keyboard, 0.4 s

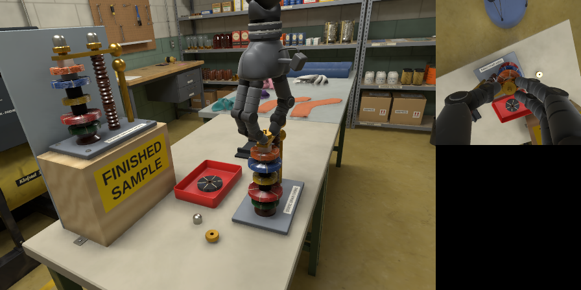R 83 207 520, 0 100 0, -82 0 -58, 26, tips 0 -26 176, 15 23 177, -15 23 178. Base. Camera 1306, -3 41 91, 100 8 0

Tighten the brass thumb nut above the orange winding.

> a2 q40 z3 thumb 0 -1 0
